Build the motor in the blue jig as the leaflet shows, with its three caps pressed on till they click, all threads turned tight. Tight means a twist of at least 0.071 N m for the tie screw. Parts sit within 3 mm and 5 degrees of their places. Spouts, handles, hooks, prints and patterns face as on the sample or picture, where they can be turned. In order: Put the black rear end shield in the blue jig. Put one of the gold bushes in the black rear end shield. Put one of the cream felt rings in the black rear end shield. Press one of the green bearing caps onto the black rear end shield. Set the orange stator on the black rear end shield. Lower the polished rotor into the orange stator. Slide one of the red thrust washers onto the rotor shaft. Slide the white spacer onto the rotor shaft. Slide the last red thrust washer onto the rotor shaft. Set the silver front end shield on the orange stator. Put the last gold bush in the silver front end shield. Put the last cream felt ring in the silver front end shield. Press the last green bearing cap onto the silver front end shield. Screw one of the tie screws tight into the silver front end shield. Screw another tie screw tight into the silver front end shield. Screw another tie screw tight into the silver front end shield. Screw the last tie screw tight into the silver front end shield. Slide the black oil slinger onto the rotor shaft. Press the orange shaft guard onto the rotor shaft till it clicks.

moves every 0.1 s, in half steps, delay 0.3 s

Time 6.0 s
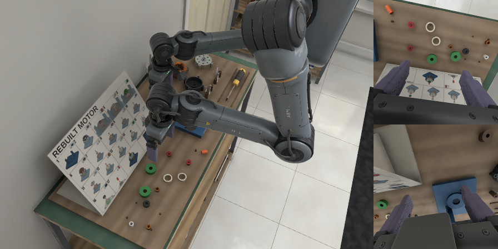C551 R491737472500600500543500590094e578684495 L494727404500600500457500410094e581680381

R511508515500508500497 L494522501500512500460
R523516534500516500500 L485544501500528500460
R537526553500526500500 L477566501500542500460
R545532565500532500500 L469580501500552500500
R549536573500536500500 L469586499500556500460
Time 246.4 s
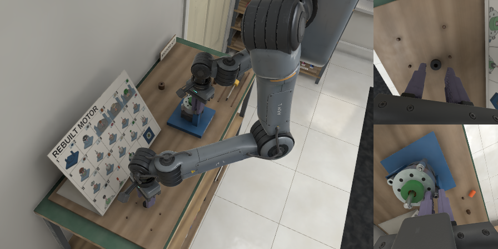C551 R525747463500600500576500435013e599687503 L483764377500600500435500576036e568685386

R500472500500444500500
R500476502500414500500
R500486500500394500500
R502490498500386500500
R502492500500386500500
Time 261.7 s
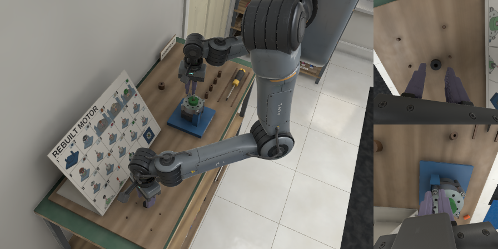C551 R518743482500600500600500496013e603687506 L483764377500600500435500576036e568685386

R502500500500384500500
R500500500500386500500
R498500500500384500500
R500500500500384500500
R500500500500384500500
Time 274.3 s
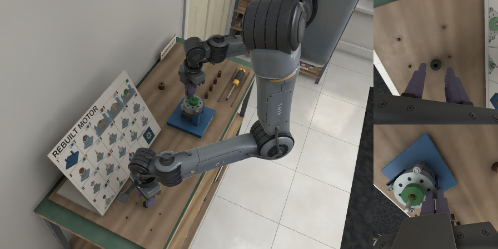C551 R518747482500600500443500582008e606687503 L483764377500600500435500576036e568685386

R502498500500616500500e479500501
R502498500498616500500
R502498500498616500500
R502498500498616498500
R502498500498616498500
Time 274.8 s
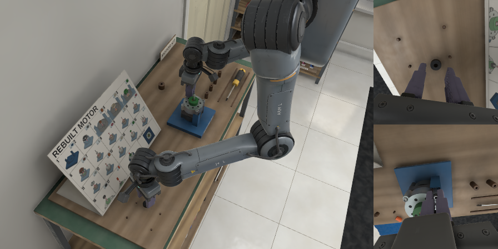C551 R518747482500600500547500588008e603687505 L483764377500600500435500576036e568685386

R502498500500616500500
R502498500500616500500e479500501
R500498500500616500500e491500502
R500498500498616500500e497500503
R500498500498616500500e500500502
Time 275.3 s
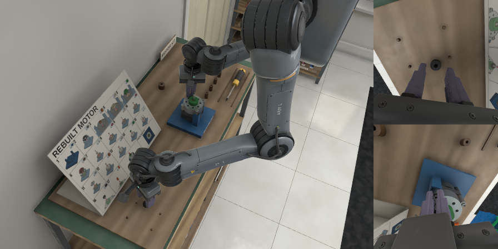C551 R518747482500600500600500497008e597687503 L483764377500600500435500576036e568685386

R500498500500616500500e499500506
R500498500500614500500e501498504
R500498500500608500506e499498504
R500498500500590500500
R500498500500566500500e493500505
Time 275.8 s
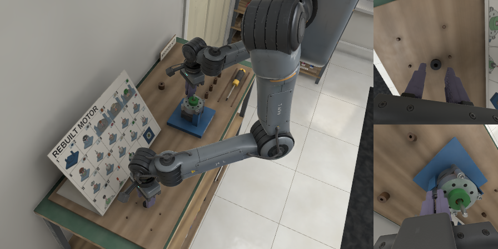C551 R518747482499600500543500410008e596687503 L483764377500600500435500576036e568685386

R500498500500536500500
hold
hold
R500500500
hold
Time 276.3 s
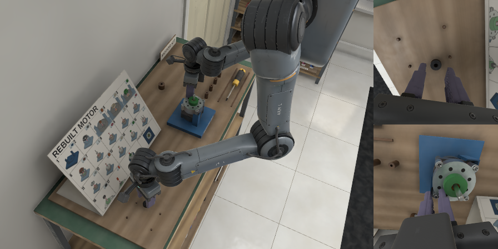C551 R518747482499600500483500401014e595687503 L483764377500600500435500576036e568685386

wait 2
R500486500500474500500
R500474500500442500500
R500480502500414500500
R500492500500396500500
R502500498500386498500
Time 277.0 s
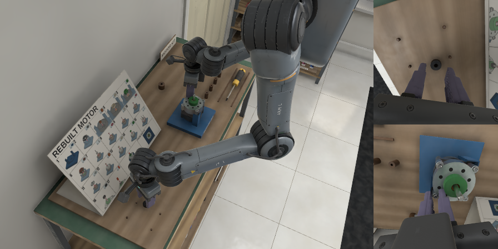C551 R518746482499600500490500400014e595687505 L483764377500600500435500576036e568685386

R500500498500384500500
R498500500498386500500
R500500500498386500500
R500500500500384500500
R500500500500384500500
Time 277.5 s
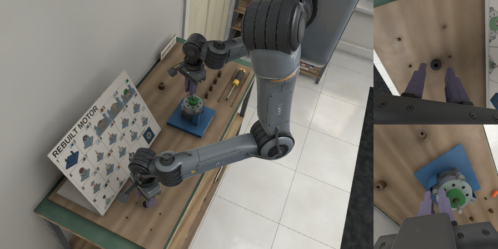C551 R518743482500600500577500436014e600687508 L483764377500600500435500576036e568685386

R500500500500386500500
R500500500500384502500
R500500500500384500500
R500500500500384500500
R500500500498384500500
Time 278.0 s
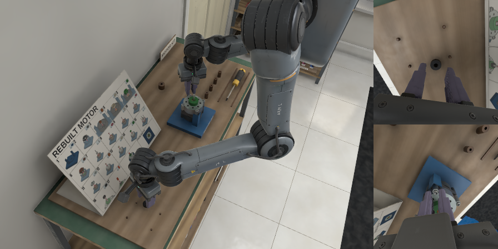C551 R518743482501600500592499539014e604687506 L483764377500600500435500576036e568685386

R500500500500386500500
R500500500500386500500
R500500500500384500500
R500500498500384500500
R500500500500384500500
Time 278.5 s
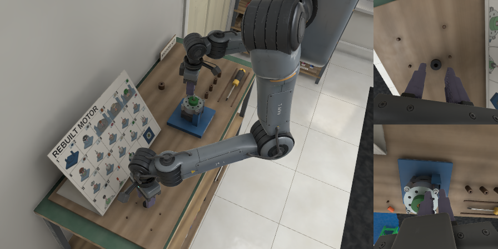C551 R518743482500600500507500600014e606687502 L483764377500600500435500576036e568685386

R500500500500384500500
R500500500500384500500
R500498500500384500500
R500500500500384500500
R500500500500386500500
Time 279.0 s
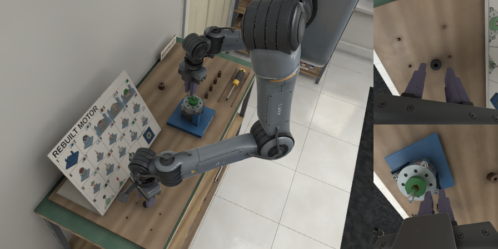C551 R518743482500600500414500551014e605687498 L483764377500600500435500576036e568685386

R500500500500386500500
R498500500500384500500
R498500500500384500500e487498493
R500500500500384500500e498500500
R502500500500384500500e500500500
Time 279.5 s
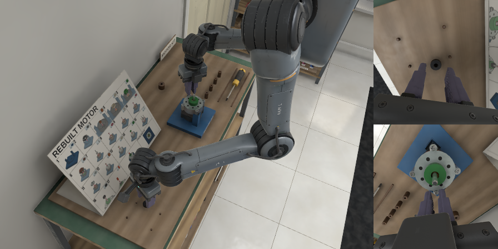C551 R518743482500600500416500446014e600687493 L483764377500600500435500576036e568685386

R500500500500386500500e500500500
R500504500500390500500e499502506
R500516500500408500500
R500524500500434500493
R500518500500466500500
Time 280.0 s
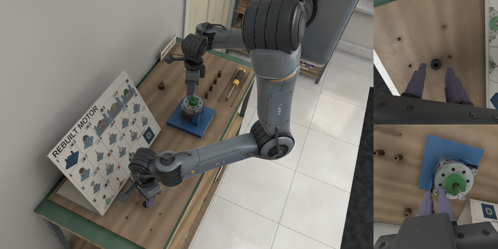C551 R518743482500600500509500400014e598686492 L483764377500600500435500576036e568685386

hold
hold
hold
hold
R500500500500504500497
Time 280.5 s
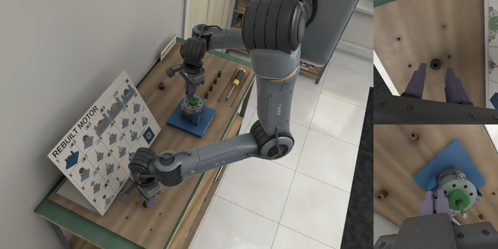C551 R518747482500600500557500418009e595687497 L483764377500600500435500576036e568685386

R500500500500526500500
R500500500500556500500
R500500500500584500500
R500500500500604500500
R500500500500612500500
R500500500500614500500
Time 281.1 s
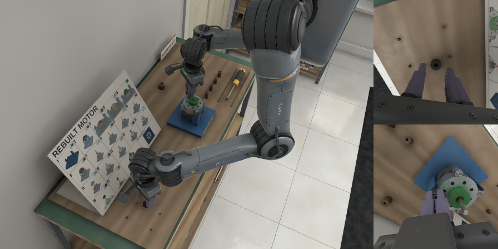C551 R518747482500600500539500408008e597687498 L483764377500600500435500576036e568685386

R500500500500616500500
R500500500500616500500
R500500500500616500500
R500500500500616500500
R500500500500616500500
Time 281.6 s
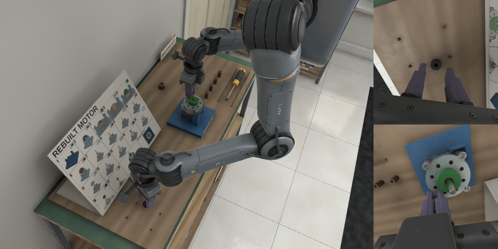C551 R518747482500600500439500420008e603687500 L483764377500600500435500576036e568685386

R500500500500616500500
R500498500500614500500
R502498500500614500500
R502498500500616500500
R502498500500616500500
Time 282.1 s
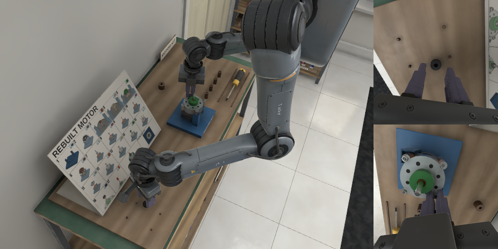C551 R518747482500600500402500519008e606687502 L483764377500600500435500576036e568685386

R502498500500616500500
R502498500500616500500
R502498500500616500500
R502498500498616500500
R502498500498616500500e476500499
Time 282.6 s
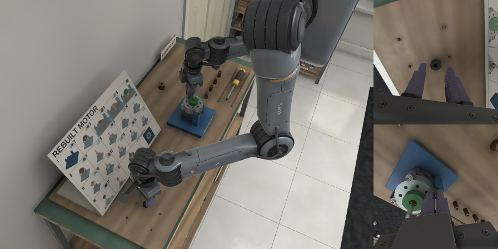C551 R518747482500600500472500596008e605687504 L483764377500600500435500576036e568685386

R502498500500616498500
R502498500500616498500
R502498500498616500500
R502498500498614500500
R500498500500614500500e484498498
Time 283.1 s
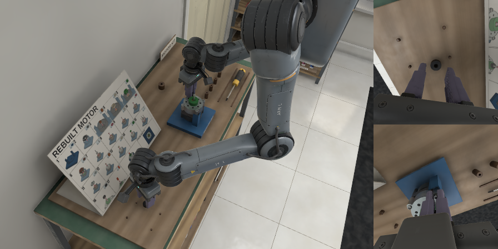C551 R518747482500600500573500568008e600687505 L483764377500600500435500576036e568685386

R500498500500616500500e494500501
R500498500500616500500e498500502
R500498500500616500500e499500504
R500498500500618500500e500500502
R500498500500616500500e501500504
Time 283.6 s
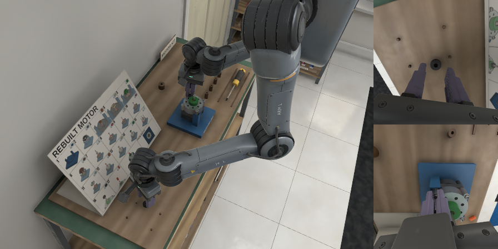C551 R518747482500600500594500465008e596687503 L483764377500600500435500576036e568685386

R500498500500610500506e499500504
R500498500500592500500
R500498500500568500500e494500501
R500500500500536500500
R502502500500512500500
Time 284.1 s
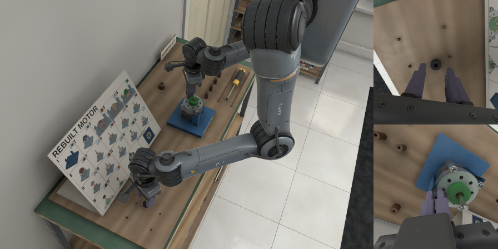C551 R518747482500600500515500401008e596687503 L483764377500600500435500576036e568685386

hold
hold
hold
hold
R500486500500476500500
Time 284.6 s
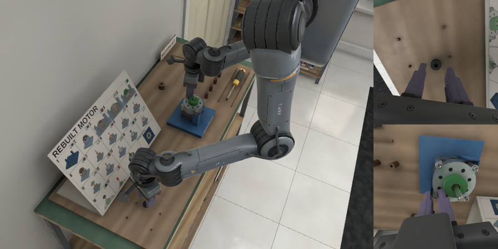C551 R518747482500600500482500402014e595687503 L483764377500600500435500576036e568684386

R500476500500450500500
R500480502500426500500
R500492500500408500500
R500498500500398500500
R502500500500396500500
R500502500500398500500
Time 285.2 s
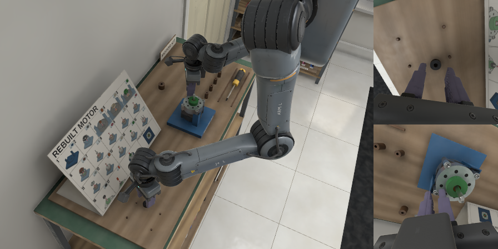C551 R518744482500600500517500401014e596686508 L483764377500600500435500576036e568684386

R500506498500402500500
R500514498498422500500
R500522500498444500493
R500516500500470500500
R500506500
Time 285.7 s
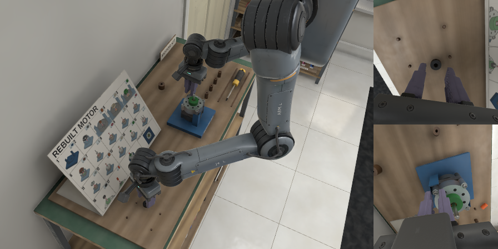C551 R518744482500600500591500458014e601687507 L483764377500600500435500576036e568684386

hold
hold
hold
R500500500500504500500
R500500500500520500497
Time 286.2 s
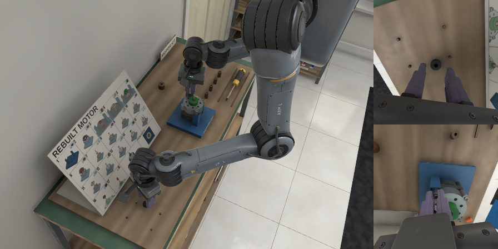C551 R518747482500600500599500483008e603687504 L483764377500600500435500576036e568684386

R500500500500540500500
R500500500500564500500
R500500500500576500500
R500500500500568500500
R500500500500550500506
